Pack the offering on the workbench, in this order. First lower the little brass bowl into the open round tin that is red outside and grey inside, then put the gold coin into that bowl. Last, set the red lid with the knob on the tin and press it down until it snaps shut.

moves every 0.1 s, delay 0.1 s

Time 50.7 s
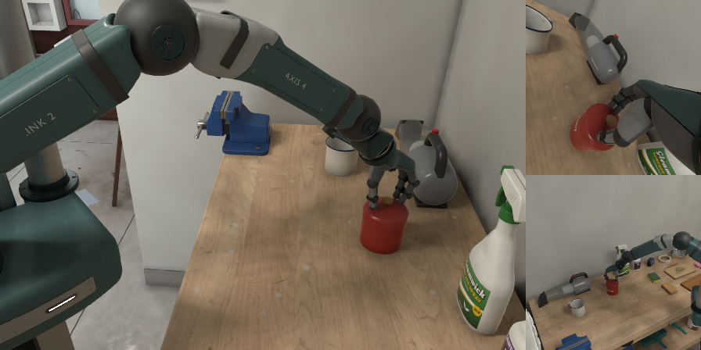C532 R566628435500600500590500544048t515513624i524577625m506575625e472534384

Rt500506500i500496501m500499500
Rt500503500i500497500
R499499499
hold
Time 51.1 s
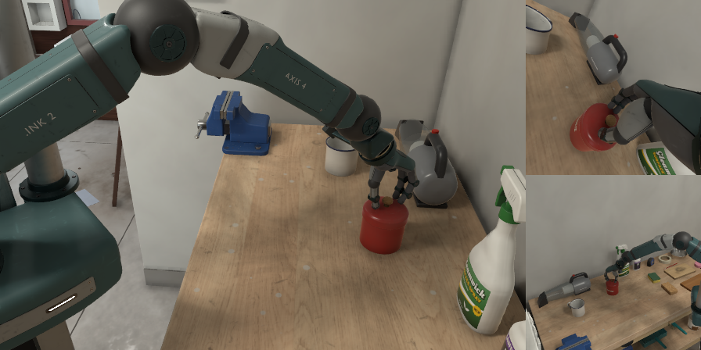C532 R566628435500600500590500544041t515519624i523575625m506575625e472534384

R500500499
hold
hold
R499490500500500499500t500495500i500505500m500505500
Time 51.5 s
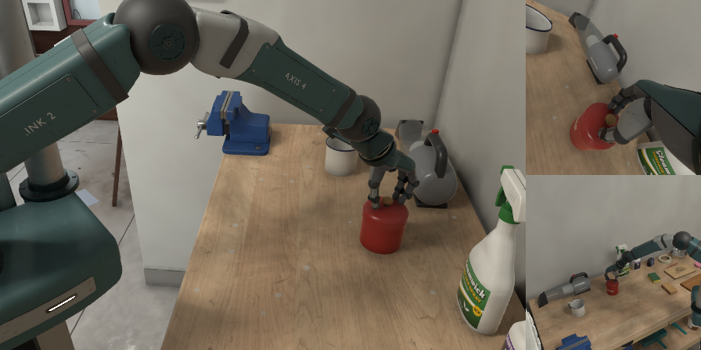C532 R566628434500600500590500544041t515519624i523575625m506575625e472533384

R498480499501500497500
R495475498503500495500m500504500
R493475496504500493500
R490476495505500491500
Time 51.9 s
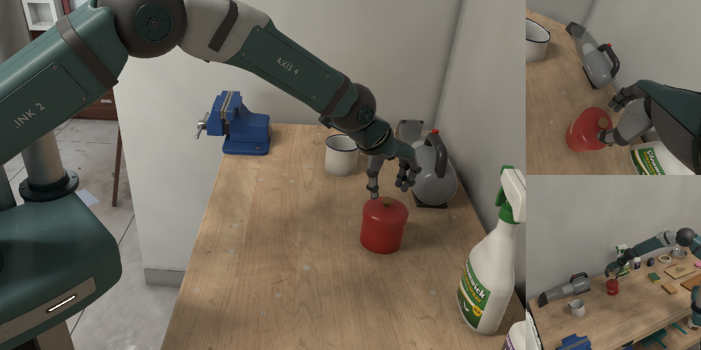C532 R565620434506600503590493544050t515515624i523579625m506579625e469528383

R487478494505500489500
R486479493506500488500
R486480493506500488500
R487482493505500489500
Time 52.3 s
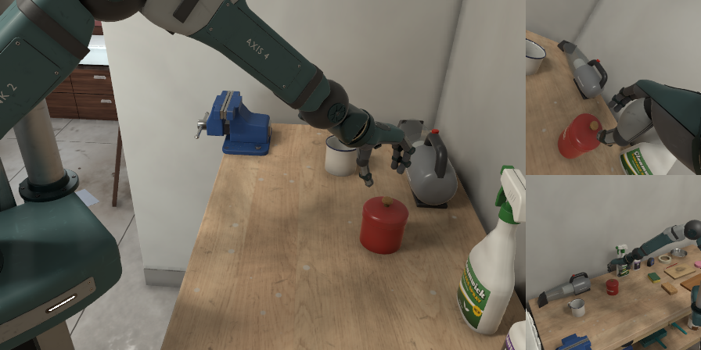C532 R560610432523597511587474543050t515514624i523579625m506580625e461516379

R488485494504500491500
R491490496503500493500
R495494498502500496500
R498496499501500498500
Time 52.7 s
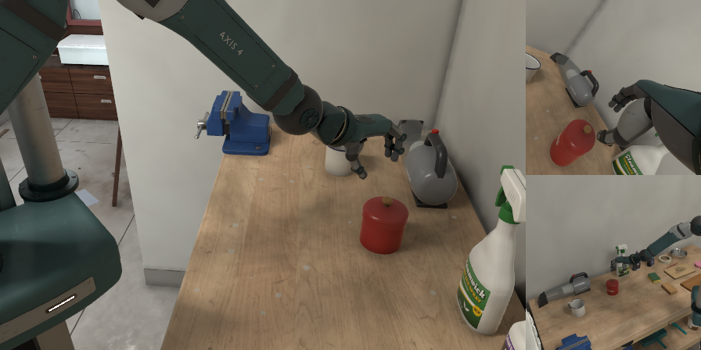C532 R556604430535592517582461541050t515514624i523579625m506580625e455510376

R499499499501500499500
hold
R500500500
hold
